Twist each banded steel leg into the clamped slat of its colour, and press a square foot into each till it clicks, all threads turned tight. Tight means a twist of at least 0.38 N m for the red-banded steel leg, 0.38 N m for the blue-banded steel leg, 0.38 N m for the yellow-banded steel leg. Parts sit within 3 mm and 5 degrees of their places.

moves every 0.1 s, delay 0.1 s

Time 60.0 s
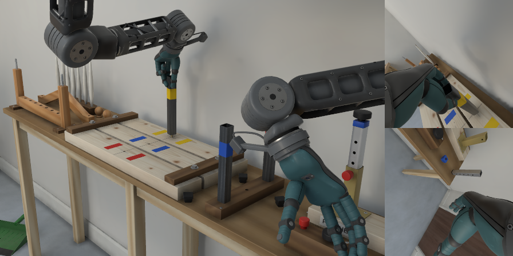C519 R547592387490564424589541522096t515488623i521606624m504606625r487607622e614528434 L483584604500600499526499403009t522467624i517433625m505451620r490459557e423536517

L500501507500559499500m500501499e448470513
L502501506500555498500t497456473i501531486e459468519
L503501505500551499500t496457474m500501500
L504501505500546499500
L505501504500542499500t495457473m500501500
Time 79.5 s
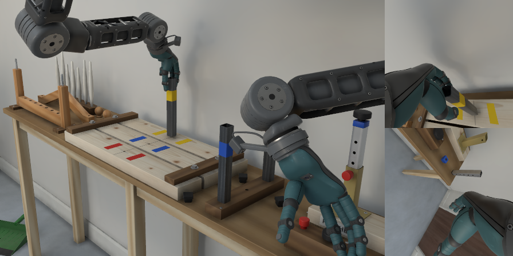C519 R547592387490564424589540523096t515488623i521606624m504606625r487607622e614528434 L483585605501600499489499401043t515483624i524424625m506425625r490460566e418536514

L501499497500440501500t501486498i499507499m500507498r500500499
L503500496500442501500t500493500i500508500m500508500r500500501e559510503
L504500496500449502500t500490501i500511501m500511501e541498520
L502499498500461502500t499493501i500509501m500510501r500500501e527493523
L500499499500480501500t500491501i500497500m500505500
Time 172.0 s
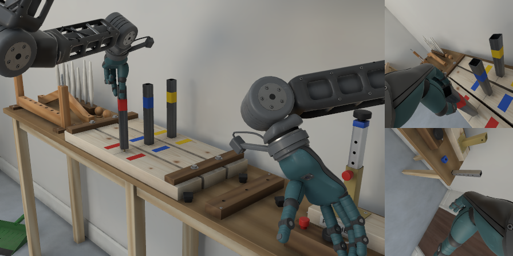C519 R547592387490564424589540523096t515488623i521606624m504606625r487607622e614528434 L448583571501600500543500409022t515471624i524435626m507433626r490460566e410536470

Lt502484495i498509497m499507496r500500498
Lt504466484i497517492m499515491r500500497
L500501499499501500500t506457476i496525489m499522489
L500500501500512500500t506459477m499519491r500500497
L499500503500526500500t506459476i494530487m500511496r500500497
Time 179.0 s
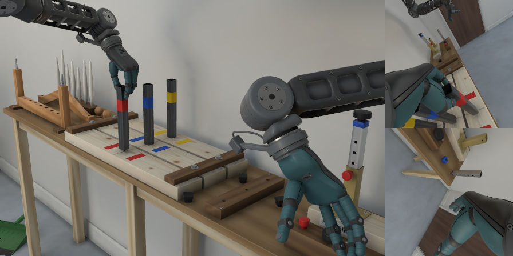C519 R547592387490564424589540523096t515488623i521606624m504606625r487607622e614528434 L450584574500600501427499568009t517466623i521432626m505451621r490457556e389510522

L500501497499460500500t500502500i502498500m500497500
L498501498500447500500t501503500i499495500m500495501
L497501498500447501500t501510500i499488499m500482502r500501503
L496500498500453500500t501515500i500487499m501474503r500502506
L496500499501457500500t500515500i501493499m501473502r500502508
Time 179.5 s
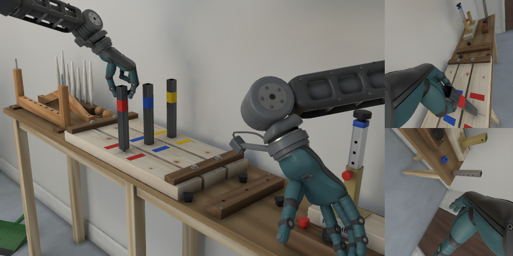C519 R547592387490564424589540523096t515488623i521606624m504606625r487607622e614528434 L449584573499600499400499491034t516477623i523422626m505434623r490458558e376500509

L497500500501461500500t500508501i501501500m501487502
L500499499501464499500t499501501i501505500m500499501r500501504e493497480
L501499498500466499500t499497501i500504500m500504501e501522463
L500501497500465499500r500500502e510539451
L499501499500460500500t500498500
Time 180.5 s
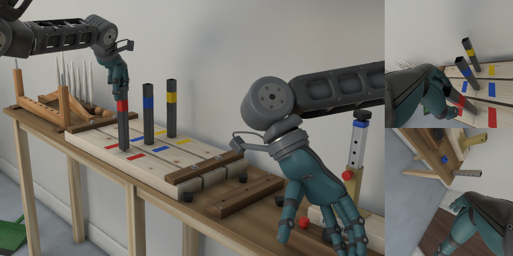C519 R547592387490564424589540523096t515488623i521606624m504606625r487607622e614528434 L447584571501600500507500400043t515482624i524424625m506424625r490460566e404532467

L504500497499444501500t500494500i500506500m500506500r500501500e569531499
L506500498499448501500t500489500i500512500m500512500r500501500e541519520
L503498500500458502500t499491500i500512500m500511500r500500501e521512527
L502499499500476501500i500509500
L502500499t502484495i499507497m500506497r500499499e503503508
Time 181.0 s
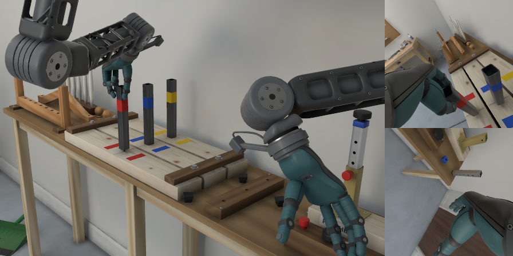C519 R547592387490564424589540523096t515488623i521606624m504606625r487607622e614528434 L448584570500600501577500437021t514471625i524435626m506435626r490460566e425542472

L502500499499499500500t505467485i497516493m500514492r500500497
Lt507456474i496524489m499520488
Lt507459476i496526489m499515492r500500497
L500499502500504500500t507459476i495532487m500509497r500500497
L498499503500519500500i495534486m501501503
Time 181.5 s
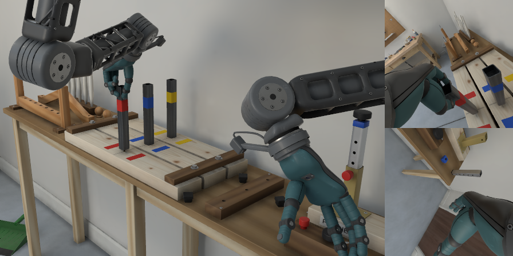C519 R547592387490564424589540523096t515488623i521606624m504606625r487607622e614528434 L448584569500600500577500436008t515465623i525432626m505450618r490460562e425542472

L497500504500536500500t507459476m501499503r500500497
L497501506500549499500t506459475i494534485e433469501
L498501507500556499500r500499497e422457512
L499501507500557499500e425450524
L501501507500554499500e433444537
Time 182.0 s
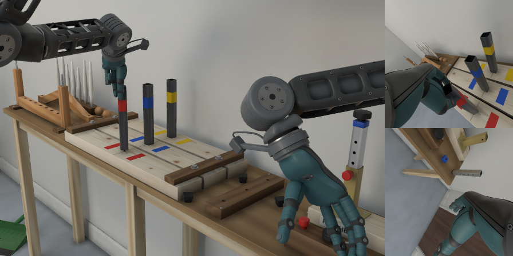C519 R547592387490564424589541522096t515488623i521606624m504606625r487607622e614528434 L447584571500600500503500400009t517466623i524432626m506450620r490459558e392525475

L502501506500550499500t505458474r500499498e447444543
L503501505500547499500e465454541
L505501504500544499500m500498501e475455547
L505501503500539499500m500498502r500499499e481453553
L505501503500534499500e490461548
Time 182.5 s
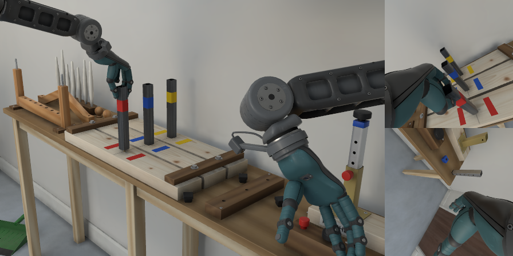C519 R547592387490564424589541523096t515488623i521606624m504606625r487607622e614528434 L448584573500600500429499430009t516466623i524432626m505450620r490458556e373498498

L504501502500532500500e499479534
L504501502500531500500e504497520
L505501501499534500500e509514512
L506501500499538499500
L507501499500541499500t504459475i495535484m501498501
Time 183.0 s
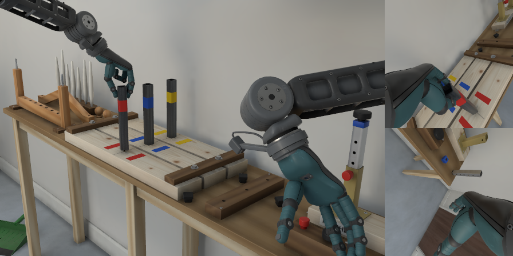C519 R547592387490564424589540523096t515488623i521606624m504606625r487607622e614528434 L448584574499600500402499482009t517465623i524432626m505449621r490457556e375497509

L508501498500548499500
L509501496499556500500
L508501494499558500500
L507500493499552499500t503463480i495529488m500498501
L504500494499522500500t501483494i498513497m500499501
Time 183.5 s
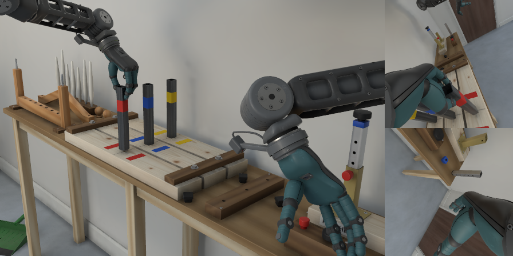C519 R547592387490564424589540523096t515488623i521606624m504606625r487607622e614528434 L450584574500600501426499567010t516466623i525432626m506449621r490457556e389511522

L502500495499486500500t500501500i500499500m500499500
L500501496499462500500t500502500i501497500m500497500
L499501498499452500500t502503499i500494500m500495500
L497501498500448500500t502513500i500486500m501479503r500501504e471472474
L496501499501448500500t502516500i499492499m501474503r500502506
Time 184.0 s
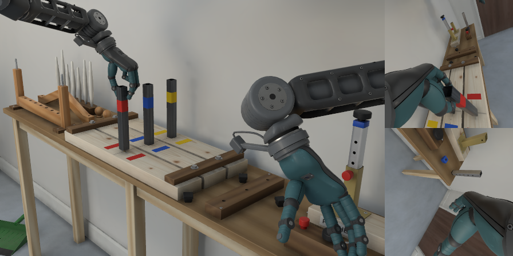C519 R547592387490564424589540523096t515488623i521606624m504606625r487607622e614528434 L450584573499600499401499512024t515473623i525426626m506442622r490457556e379504512

L496500500501454500500t502515500i499498499m501474502r500502508
L498499500501461499500t500506501m500491501
L499499499501466499500t499499501m500501501r500501504e492491485
L501499498500467499500e499516468
L501500497500465499500t499497500e508538451
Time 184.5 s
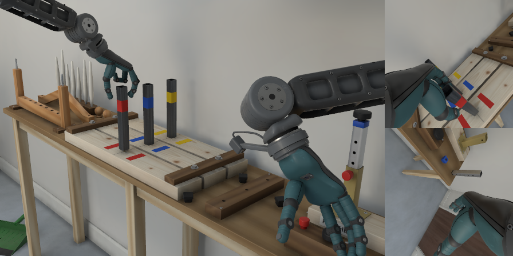C519 R547592387490564424589540523096t515488623i521606624m504606625r487607622e614528434 L449584573500600499418500443045t515484624i524424625m506423625r490460565e373497502

L498501499500463500500r500500501
L497501499500460501500
L498500499500457501500e543554446
L500500498500453501500
L501499498500450501500
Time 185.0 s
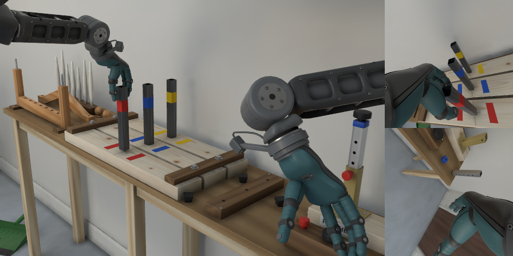C519 R547592387490564424589540523096t515488623i521606624m504606625r487607622e614528434 L447584572501600499481500402043t515482624i524424625m506424625r490460566e391524474

L503499497500448501500t500498500m500501500e578547471
L504499497500447501500t501487498i499506499m500506498r500500498
L505499498500450501500t500492500i500508500m500508500r500499500e560526504
L505499498499455501500t500490500i500511500m500511500r500500501e528515523
L502499500500466502500t499493501i500509501m500510501r500500501e514510526
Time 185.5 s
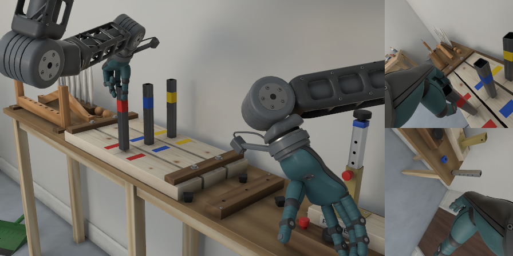C519 R547592387490564424589540523096t515488623i521606624m504606625r487607622e614528434 L448584570501600500567499426027t515473624i524431625m506431625r490459566e423541469

L502499500500482501500t500494500i500501500m500506500
Lt502484495i499505498m499505497r500500498
Lt505468485i498515494m499514492r500500497
Lt505467483i497519493m499515492r500500497
Lt504473486m500507496r500500497
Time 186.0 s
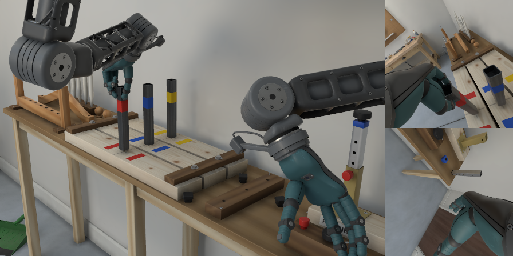C519 R547592387490564424589540523096t515488623i521606624m504606625r487607622e614528434 L448584569500600500578500438012t515465623i524432625m505445620r490460564e426543472

L500499502500502500500t505468482i497525490m500502499r500500497
L499500503500513500500t506464479i497527489m500502500r500500497
L498500504500527500500m500502500r500500497e463487497
L498500505500540499500t506459476i495532487m500506499r500499497e444477499
L498500506500549499500e433467504
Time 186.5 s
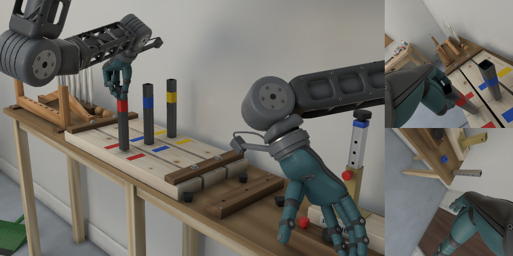C519 R547592387490564424589540522096t515488623i521606624m504606625r487607622e614528434 L448584570500600500553500415010t516465622i524432625m505448620r490459559e412537471

L498501506500554499500e429458514
L499501507500555499500m500502500r500499498e429449528
L501501506500553499500e438444539
L502501506500551499500e456451540
L504501505500547499500t502457475i498533486r500499499e469456542
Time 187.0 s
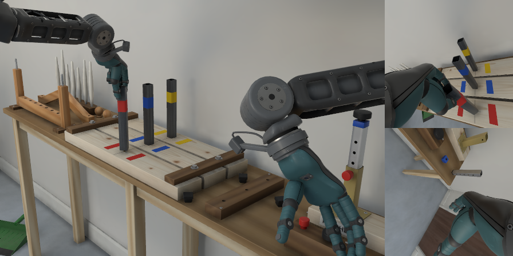C519 R547592387490564424589541523096t515488623i521606624m504606625r487607622e614528434 L447584572499600499461499408010t519466623i521432625m505450620r490458556e380512484

L505501504500541499500e475453551
L505501503500537499500t501457475m501500501e483452555
L504501502500534499500e492463546
L504501502500532499500e500483530
L504501501500532499500e506503516
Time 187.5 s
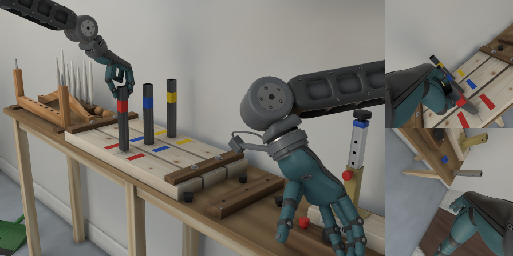C519 R547592387490564424589540523096t515488623i521606624m504606625r487607622e614528434 L448584573499600500413499451010t517466623i524432625m506448622r490457556e372493506

L505501500499533499500
L507501499499540499500
L508501498500548499500
L508501497500553499500
L508501495499555499500
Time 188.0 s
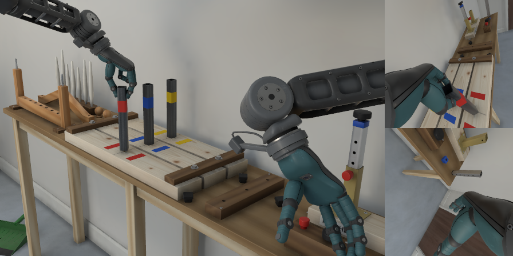C519 R547592387490564424589540523096t515488623i521606624m504606625r487607622e614528434 L449584574499600501403499524010t517466623i524432625m506448622r490457556e381505514

L507501494499552500500
L506501494499544500500t501464482i497527490m500501500
L504501495499514500500t500485495i499511497
L501501496499482500500t500501500i499499500m500499500
L499501496499461500500t501502500i498496500m500496500
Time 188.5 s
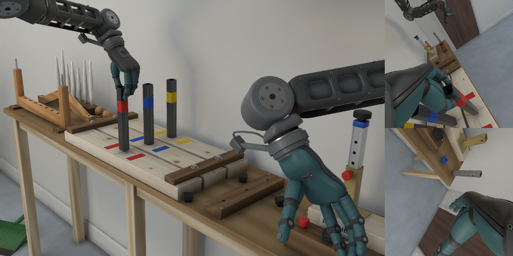C519 R547592387490564424589540523096t515488623i521606624m504606625r487607622e614528434 L450584574499600501420499560012t514467623i525433625m506448622r490457556e388510520

L498501498500451500500t503504499i499493500m500494500
L496501499500447500500t503514500i499485500m500478502r500502504e470472473
L495501499500447500500t502515500i499491500m500475502r500501505e472466479
L496500500501453500500t502515501i500498500m500477502r500500506
L498499500501461499500t500505501m500493501r500501506e486477489
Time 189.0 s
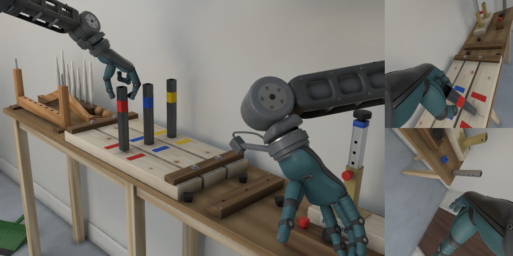C519 R547592387490564424589540523096t515488623i521606624m504606625r487607622e614528434 L449585573498600499403498474047t516484624i523421625m506422624r490458560e374496509

L500498500501466499500t499499501m500502501r500501505e493495482
L501500498500467499500t499496500e501521464
L501500497500465499500e510540449
L498501498500463500500
L497500499500460501500r500501501e531551445
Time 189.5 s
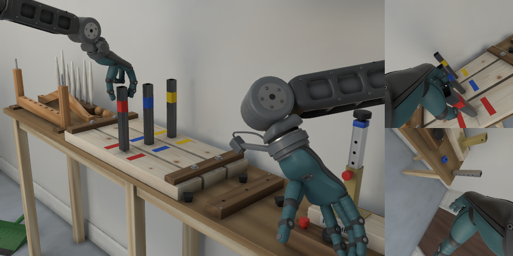C519 R547592387490564424589540523096t515488623i521606624m504606625r487607622e614528434 L449584572501600499438500421044t515483624i524424626m506424625r490459565e377508489

L498500499500456501500
L500500498500452501500e560556451
L502500497500449501500
L503499498500448501500t500496500i499503500m500502500
L504499497500447501500t501485498i499508499m500507499r500499498e579536487
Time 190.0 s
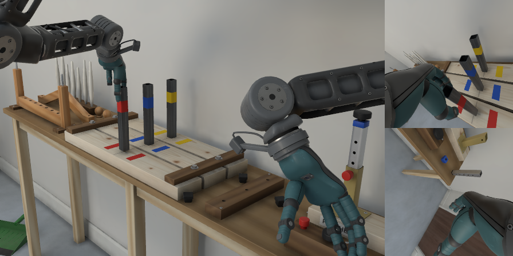C519 R547592387490564424589540523096t515488623i521606624m504606625r487607622e614528434 L447584571501600500523499403043t515482624i524424626m506424625r490460566e410535466

L505499497500450502500t500490500i500511500m500510500r500499500e554524508
L505499498500457502500t499490500i500512500m500511500e525514525
L502499500500469501500t499493501i500511500m500511501r500500501e513509524
L502500500t500496499i499503499m500502499
L503500499499497500500t503477491i498510495m500507495r500500497
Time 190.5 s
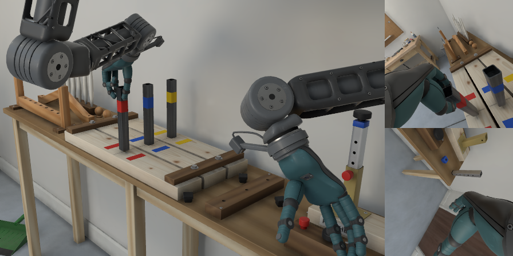C519 R547592387490564424589540523096t515488623i521606624m504606625r487607622e614528434 L448584570501600501578500437019t514470625i524435626m506438626r490459566e425542472

Lt506462479i497520491m500513491
Lt507460477i497525489m499516491r500500497
L499499502500509500500t507460477i496530488m499514494r500500497
L498499504500525500500i494533486m500508498
L497500505500541500500t507461477i495534486m501502502r500500497e444477497
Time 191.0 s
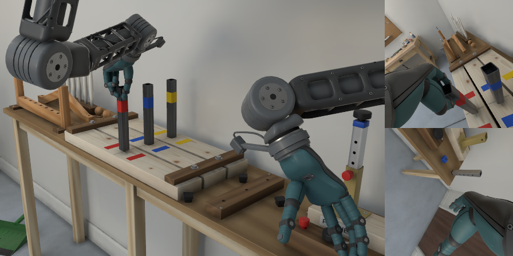C519 R547592387490564424589540523096t515488623i521606624m504606625r487607622e614528434 L448584570500600500567500426009t516465622i520431625m505450618r490459561e420541471

L496501506500553499500t506460476m501500502r500500497e427464504
L498501507500558499500e422454516
L500501507500556499500t502458475r500499497e427447530
L502501506500553499500
L503502506500550499500e455448543
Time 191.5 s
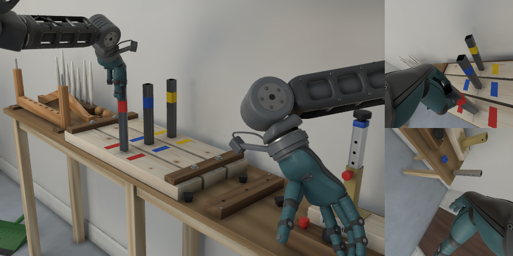C519 R547592387490564424589541523096t515488623i521606624m504606625r487607622e614528435 L447584571499600499477499403010t518466623i523432626m506450620r490458557e383516481

L504502505500548498500m500499501r500499499e469454545
L505501504500543498500e477453551
L505501503500536499500
L505501502500532499500
L505501502500531499500t502458474m500498501r500499499
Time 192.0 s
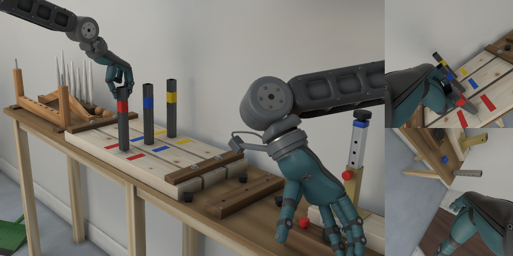C519 R547592387490564424589541523096t515488623i521606624m504606625r487607622e614528434 L448584573499600499418499443010t518466623i523432626m505450621r490457556e372494505

L505501501500533499500e507507514
L506501500500537499500
L508501500500539499500t501459475i496534485
L508501499500544499500
L509501497499553499500
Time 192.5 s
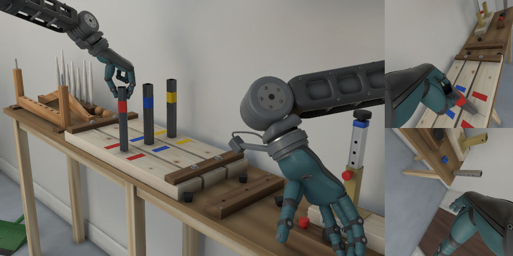C519 R547592387490564424589540523096t515488623i521606624m504606625r487607622e614528434 L449584574499600501400499506010t516465623i524432626m505448621r490457555e378502512

L509501495499558499500
L508501494499555500500
L506500494499534500500t501475489i497519494
L504500496499497500500t501498499i499502500
L501501497499466500500t501502500i500497500m500498500
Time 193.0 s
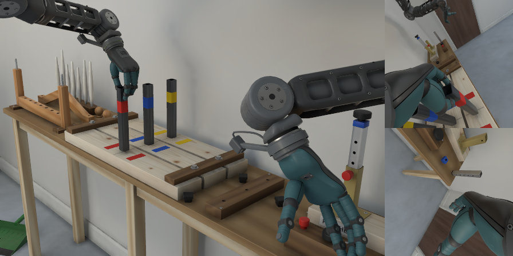C519 R547592387490564424589540523096t515488623i521606624m504606625r487607622e614528434 L450584574499600501422499563011t514466623i525433626m505448621r490457555e388510521

L499501498500449500500t501503500i500495500m500496500
L497501499500445500500t502508500i500490499m500487501r500501502
L496500499500451500500t503515501i499489500m500477503r500502506e474470479
L497500499501457500500t504516501i499495500m501475503r500503506
L498500500501460500500t503512501i499500500m501487502r500502507e485477488
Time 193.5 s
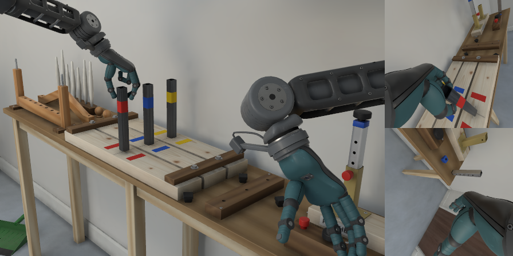C519 R547592387490564424589540523096t515488623i521606624m504606625r487607622e614528434 L449585573498600499402498479043t515482624i524422626m505426624r490459560e375498509

L499499499501463499500t500502500m501498501r500501505e492494480
L501499498500466499500t499497501r500500504e500518465
L500500498500466499500e510539450
L498501498500461500500t499498500
L498501498500456501500
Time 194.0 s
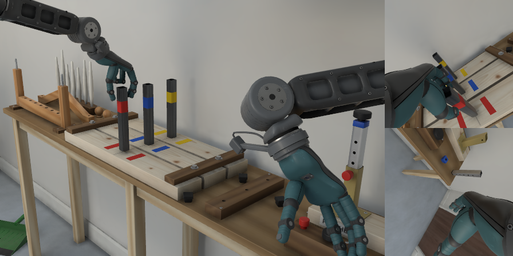C519 R547592387490564424589540523096t515488623i521606624m504606625r487607622e614528434 L449585572501600499437500422044t515483625i524424625m506424625r490460566e378509489

L499500499501453501500
L500500498501452501500
L501499498500450501500t500497500i500503500m500503500
L503499498500446501500t501492499i499504499
L505499498499444501500t500497500i500504500e568531497
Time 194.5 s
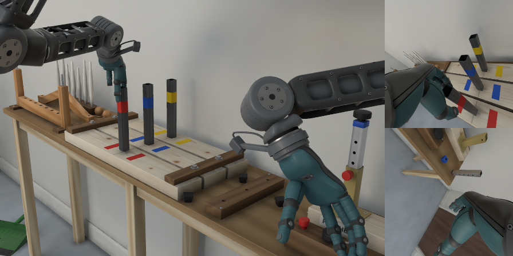C519 R547592387490564424589540523096t515488623i521606624m504606625r487607622e614528434 L447585571501600500524500403039t515480624i524426625m506426625r490460566e414536464

L505499497499448501500t500489500i500512500m500511500e538519519
L502498500500455502500m500511500e520513528
L503499500500472501500t500490500i500512500m500512500e511508522
L504500500500490501500t500497499i499503499m500501499
Lt503480492i498512495m499507496r500500498
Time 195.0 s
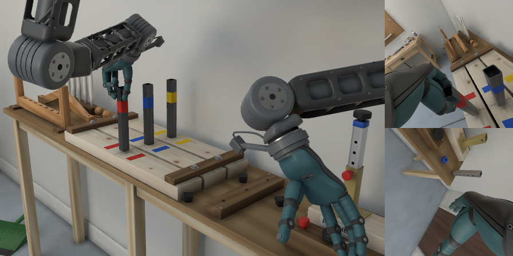C519 R547592387490564424589540523096t515488623i521606624m504606625r487607622e614528434 L447584570500600500578500438019t515470624i525435627m506438625r490460566e425542472

Lt505464482i496521491m499513492r500500497
L502500500500502500500t506461479i496525489m499517491
L500499502500515499500t505470486i496523491m500507497r500500497
L498500503500532499500t506466483i496529489m500505499r500500497
L497500504500546500500t506462479i496532487m500505499e437473499
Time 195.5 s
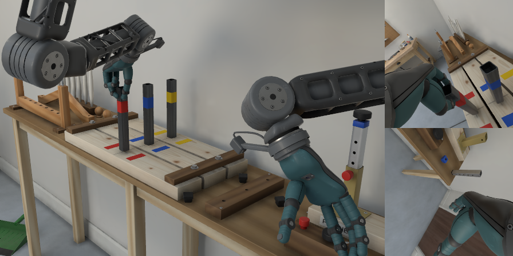C519 R547592387490564424589540523096t515488623i521606624m504606625r487607622e614528434 L448585570500600500562500422011t517466623i522433626m505448620r490459562e417539471

L498501506500555500500t504459476i498533486r500500497e424461510
L499501507500557499500t500459475e424451522
L501501506500555499500m501501500r500499497e431444535
L502501506500552499500i498533485
L504501505500549499500t498459476m500501500r500499498
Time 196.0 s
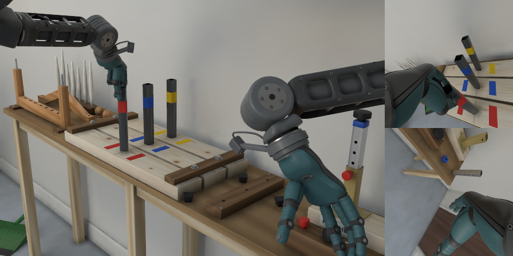C519 R547592387490564424589541523096t515488623i521606624m504606625r487607622e614528434 L447585572499600500470500405010t521467623i522433626m506450620r490459558e381514484

L505501504499546498500
L505501503499539499500
L503500502500531499500t502459476i495532486r500499499
L503500501500528499500
L503500502500527499500
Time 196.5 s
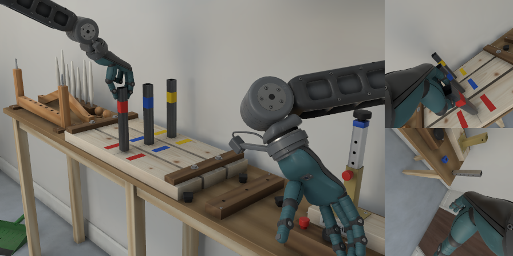C519 R547592387490564424589540523096t515488623i521606624m504606625r487607622e614528434 L448585573499600500418499443010t515466623i523433626m505449621r490458556e372490509

L503501502500528500500
L504501501500532500500i496534485m501501500
L505500501500535499500
L506500500500537499500
L506501498499545500500
